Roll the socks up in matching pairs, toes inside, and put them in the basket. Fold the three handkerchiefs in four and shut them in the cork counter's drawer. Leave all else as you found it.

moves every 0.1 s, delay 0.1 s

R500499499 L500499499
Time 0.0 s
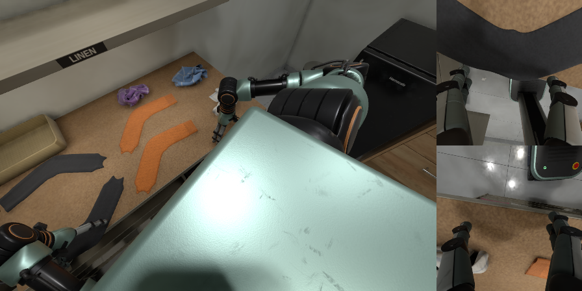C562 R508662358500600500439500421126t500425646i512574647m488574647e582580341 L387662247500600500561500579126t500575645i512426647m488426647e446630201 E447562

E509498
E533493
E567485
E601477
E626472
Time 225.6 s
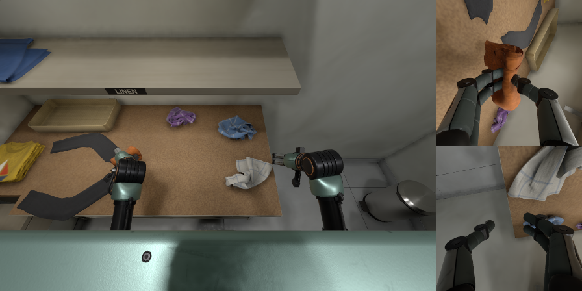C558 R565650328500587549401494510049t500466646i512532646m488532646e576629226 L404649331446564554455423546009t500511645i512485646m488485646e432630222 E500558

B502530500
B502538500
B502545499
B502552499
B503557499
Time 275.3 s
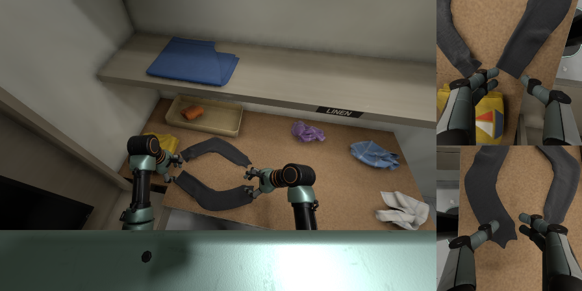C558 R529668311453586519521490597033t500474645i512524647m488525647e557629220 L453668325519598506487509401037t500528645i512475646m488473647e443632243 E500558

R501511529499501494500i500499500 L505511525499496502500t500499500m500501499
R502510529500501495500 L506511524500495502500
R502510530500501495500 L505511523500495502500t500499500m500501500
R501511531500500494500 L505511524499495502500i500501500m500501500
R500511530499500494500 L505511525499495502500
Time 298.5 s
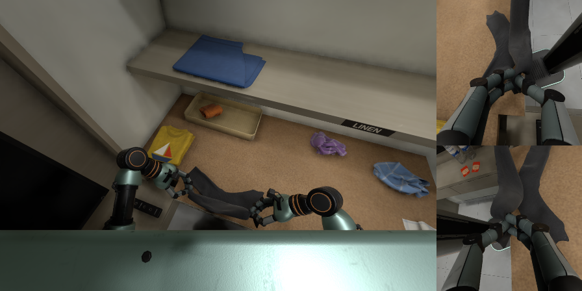C558 R533659280435576502533526591000t500491645i512502647m488503647e595612203 L470659304561578489465514407000t500517643i512502645m488503644e430631234 E500558

R511499500505502503500 L505499503499500495500
R510498500504502503500 L504498503498499496500t500480491
R506498500499505503500 L502498502494495498500
R502499500494509502500 L500499501491490501500
R500500500491510501500 L499500499489488502500
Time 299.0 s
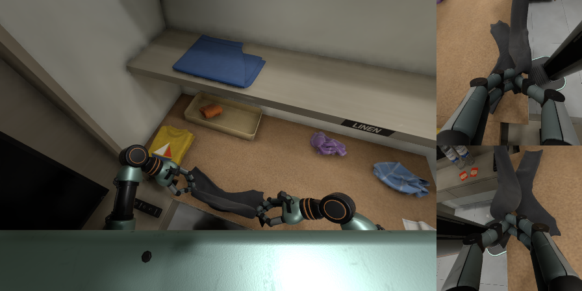C558 R537658281432573509537524590000t500491645i512502647m488503647e609602204 L472658306566574486470509405000t500517643i512502645m488503644e429631236 E500558

R499500499490510501500 L499500499488487502500
R499499499491510501500 L500500499488487502500
R499499499491511501500 L500499499488486503500
R500499500490510501500 L500499499488487503500
R500500500490510501500 L499499499488487502500
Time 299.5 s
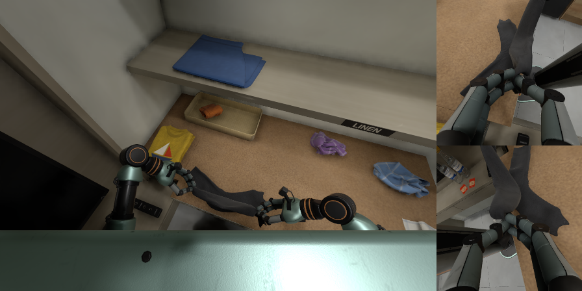C558 R537658281432573509551538577000t500492645i512502647m488503647e609602204 L472658306566574486491490401000t500517643i512502645m488503644e430631236 E500558

R500500500491510501500 L499500500488487502500
R499499499491510501500 L499500499489487503500
R499499499490510501500 L500499499489487503500
R499499499490511502500 L500499499488487502500
R500500499491511502500 L500499500488487502500
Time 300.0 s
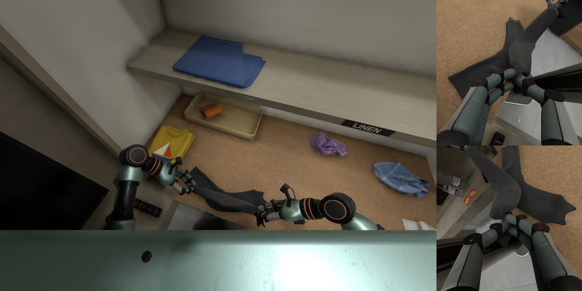C558 R537658281432573509564553556000t500492645i512502647m488503647e608603204 L472658306566574486518467407000t500517643i512502645m488503644e430631236 E500558

R500500499491510501500 L499500500488487502500t500480491i500515492
R500499499491510501500 L499499499489487502500
R499499500490510501500 L499499499489487502500
R499499499490510501500 L500499499488487503500i500515491m500516491
R500499499491510501500 L500500499488487503500
